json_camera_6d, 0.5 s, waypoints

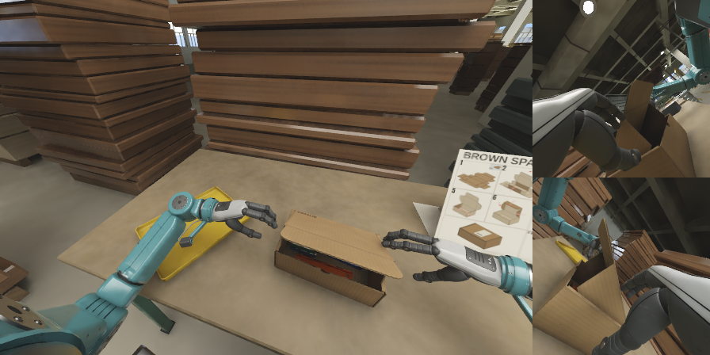R 323 193 415, -46 42 78, -67 -74 1, 93, tips 15 -6 124, 21 103 125, 4 101 125. L -6 136 462, 79 57 23, -59 61 53, 49, tips 15 -17 124, 21 -85 125, 4 -79 125. Base. Head 24 37. Camera 1336, 0 -80 -60
{"right": {"position": [0.323, 0.193, 0.415], "rotation": [-0.587, 0.519, -0.621, -0.667, -0.745, 0.008], "gripper": 0.093, "thumb": [0.015, -0.006, 0.124], "index": [0.021, 0.103, 0.125], "middle": [0.004, 0.101, 0.125]}, "left": {"position": [-0.006, 0.136, 0.462], "rotation": [-0.159, 0.553, -0.818, -0.590, 0.610, 0.528], "gripper": 0.049, "thumb": [0.015, -0.017, 0.124], "index": [0.021, -0.085, 0.125], "middle": [0.004, -0.079, 0.125]}, "base": [0.000, 0.000, 0.000], "head": [0.423, 0.637]}

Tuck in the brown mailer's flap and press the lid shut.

{"right": {"position": [0.319, 0.126, 0.491], "rotation": [-0.477, 0.550, -0.686, -0.846, -0.498, 0.189], "gripper": 0.096, "thumb": [0.015, -0.012, 0.124], "index": [0.021, 0.105, 0.124], "middle": [0.004, 0.106, 0.126]}, "left": {"position": [-0.001, 0.096, 0.419], "rotation": [-0.320, 0.413, -0.853, -0.382, 0.767, 0.515], "gripper": 0.041, "thumb": [0.015, -0.019, 0.124], "index": [0.021, -0.077, 0.125], "middle": [0.004, -0.075, 0.125]}, "base": [0.000, 0.000, 0.000], "head": [0.423, 0.637]}
